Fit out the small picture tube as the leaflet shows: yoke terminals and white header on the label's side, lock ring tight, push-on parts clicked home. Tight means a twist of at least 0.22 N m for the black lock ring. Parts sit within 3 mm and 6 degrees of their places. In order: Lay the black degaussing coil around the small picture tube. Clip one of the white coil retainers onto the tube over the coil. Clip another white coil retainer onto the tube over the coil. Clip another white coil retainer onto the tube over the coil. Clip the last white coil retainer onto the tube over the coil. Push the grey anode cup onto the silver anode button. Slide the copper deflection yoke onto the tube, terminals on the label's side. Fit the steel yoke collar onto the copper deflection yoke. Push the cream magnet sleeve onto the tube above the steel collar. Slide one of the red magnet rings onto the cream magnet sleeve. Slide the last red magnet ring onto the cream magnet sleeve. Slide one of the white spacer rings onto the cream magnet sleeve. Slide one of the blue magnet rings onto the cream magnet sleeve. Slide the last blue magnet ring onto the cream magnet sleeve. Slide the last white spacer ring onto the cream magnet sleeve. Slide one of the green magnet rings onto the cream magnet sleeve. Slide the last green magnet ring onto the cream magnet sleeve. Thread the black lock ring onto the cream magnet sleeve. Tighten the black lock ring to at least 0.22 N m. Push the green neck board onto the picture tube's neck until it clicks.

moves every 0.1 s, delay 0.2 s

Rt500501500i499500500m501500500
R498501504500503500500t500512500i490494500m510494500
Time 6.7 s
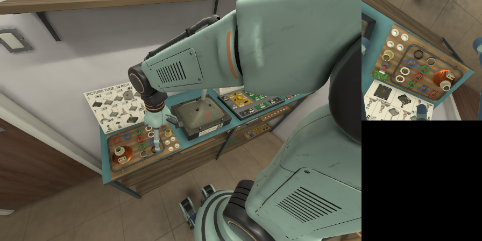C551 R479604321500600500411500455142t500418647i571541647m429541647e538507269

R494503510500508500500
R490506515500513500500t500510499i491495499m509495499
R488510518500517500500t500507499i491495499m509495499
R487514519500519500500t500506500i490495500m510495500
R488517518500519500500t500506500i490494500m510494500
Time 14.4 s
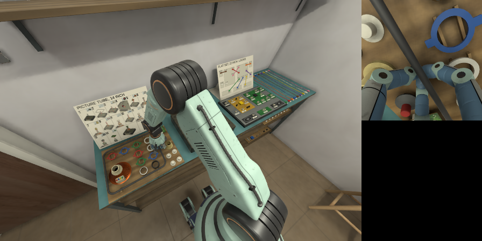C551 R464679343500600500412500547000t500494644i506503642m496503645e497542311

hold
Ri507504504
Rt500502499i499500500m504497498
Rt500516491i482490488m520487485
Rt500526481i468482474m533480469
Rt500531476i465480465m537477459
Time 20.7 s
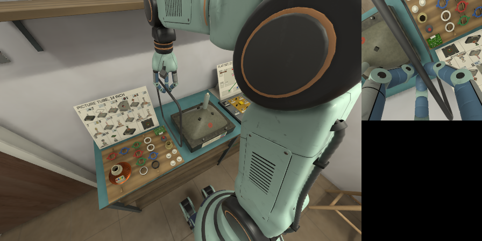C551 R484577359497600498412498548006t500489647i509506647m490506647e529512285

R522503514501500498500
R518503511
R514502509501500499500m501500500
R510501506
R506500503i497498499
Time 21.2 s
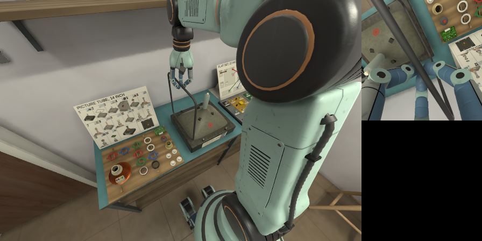C551 R500579368499600499412499548006t500489646i510505647m490506646e531513288

R502500501
hold
Rt500501500
Rm502499499
R500501499i498499498
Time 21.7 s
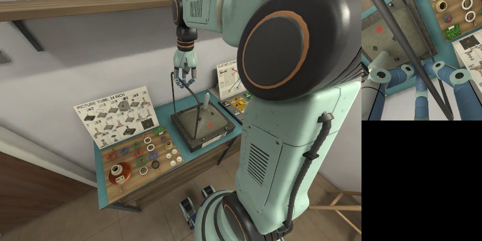C551 R503579370500600500412500548006t500489646i509505647m490506647e531513288

R500509499
R501516499
R507515503
R515510509m501500500
R529507516t500499500
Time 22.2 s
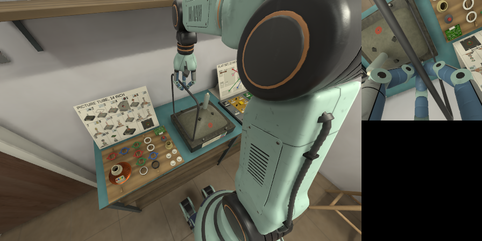C551 R503583370500600500412500548006t500489647i509505646m491505646e531513288

R541507522i501500501m499501501
R547510525i502501501
R548513526
R547517525i501501501
R546520524
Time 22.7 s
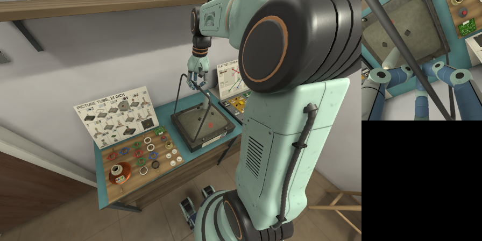C551 R520588379499600500412499548005t500489646i508505646m491505647e534515294

R544524523
R542528522
R539532521
R538537520
R535540519
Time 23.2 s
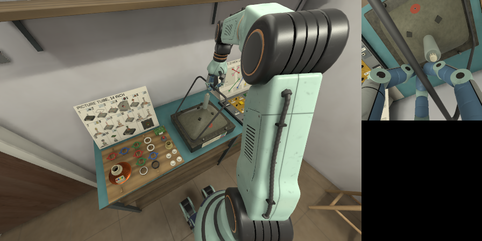C551 R544600392499600499412499548006t500489646i510506647m491506647e540522307

R532541517
R529545515m500500499
R526546513
R523549512
R519550510
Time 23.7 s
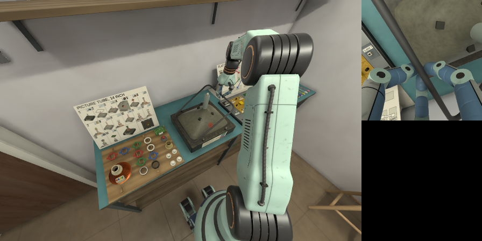C551 R563621401499600499412500548007t500489646i510506647m490506647e548533320

R514546508
R510540506
R506531504m501500500
R504524502
R503521501i499499499
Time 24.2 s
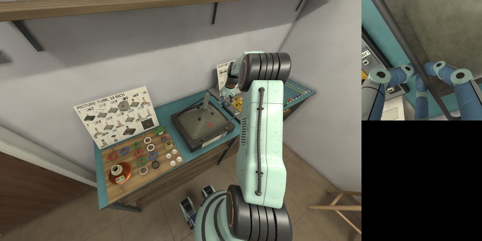C551 R573646406499600499412500548007t500489646i510506647m490506646e554546331

R502519501
R502518501
R501514500
R501508500
R500503500
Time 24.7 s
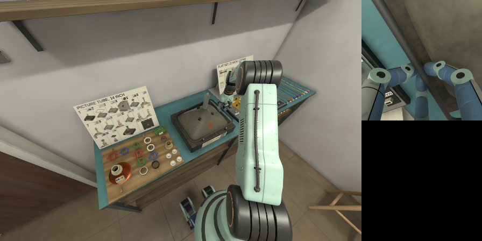C551 R574658407500600500412500548007t500489646i510506647m490506647e555552335

R500500500m502500500
hold
hold
hold
R498500499
R497500499
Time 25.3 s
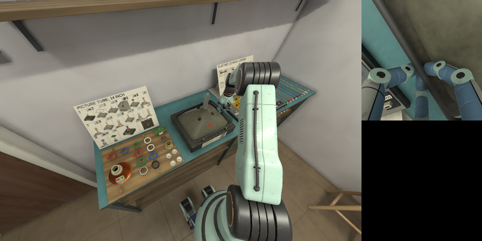C551 R575660407500600500412500548007t500489646i510506647m490505647e556553336

hold
Ri499499500m501500499
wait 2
Rt500488500i511506499m490507499
R499500500i514508499m487509499
Rt500490500i515509499m486509499
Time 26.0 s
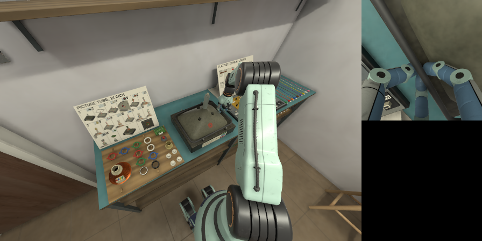C551 R574660407500600500412500548006t500488646i509505647m490505646e555552336

Ri515509502m493503501
Ri514509503m498500501
Ri513509504m501499501
R498502499i513509505m502499500
R498499499i514509505
R498487499i514509506
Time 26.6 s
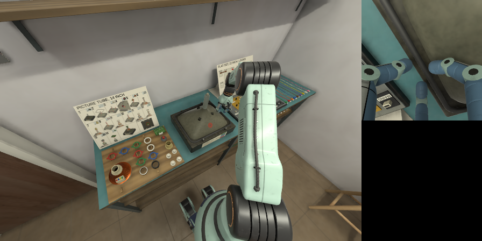C551 R574660407499600500412499548030t500476647i518510643m477513646e555552335

R498475497i514509506
R497468488500501499500
R495467476500502500500i494497499
R492473463500503500500i490494498
R490482454500503500500i490494498
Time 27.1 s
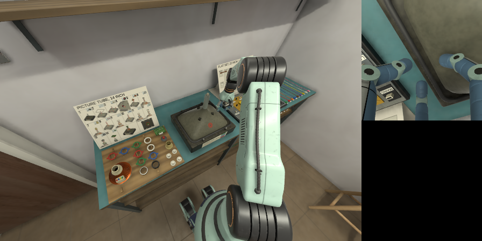C551 R573650405500600500413500549041t500476647i531519649m479512646e554546331

R485487450499503500500
R480491450499503500500
R474495452499503500500
R468499456499503500500
R464503460499503500500
